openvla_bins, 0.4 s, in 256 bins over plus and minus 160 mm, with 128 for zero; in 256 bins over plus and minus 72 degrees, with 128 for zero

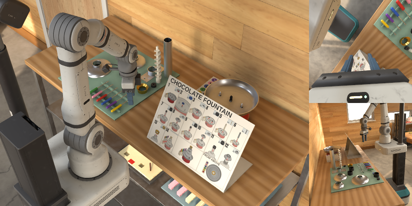R -93 -22 1719, 5 73 68, 4 -68 73, 44. Base. Camera 1384, -3 -73 -68

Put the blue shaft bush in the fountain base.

72 107 197 128 139 139 103 128 128 128
